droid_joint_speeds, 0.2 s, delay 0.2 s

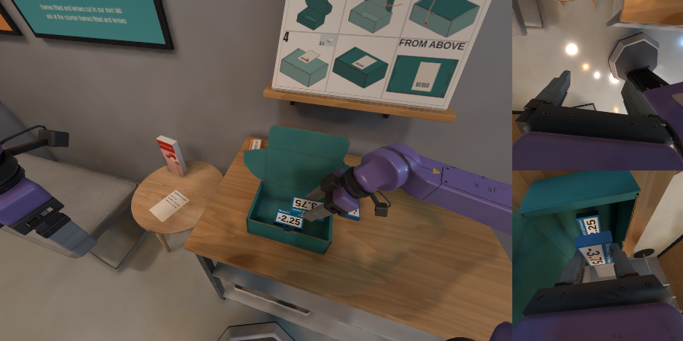R joints 128 79 60 132 92 71 139, 412 -176 123, 18 50 -85, -94 34 0, 50. L joints 163 80 57 129 66 147 -36, 310 300 254, 0 0 -100, -49 -87 0, 94. Torso joints 537. Base. Head -5 45. Camera 131 -7 555, 70 -6 -71, -8 -100 0

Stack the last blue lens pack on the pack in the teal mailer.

[0.03, -0.02, -0.02, -0.01, 0.02, -0.01, 0.01, 0.57, 0.01, 0.00, 0.00, -0.01, -0.01, 0.01, -0.01, 0.00, -0.004, 0.000, 0.000, 0.00, 0.00, 0.00]
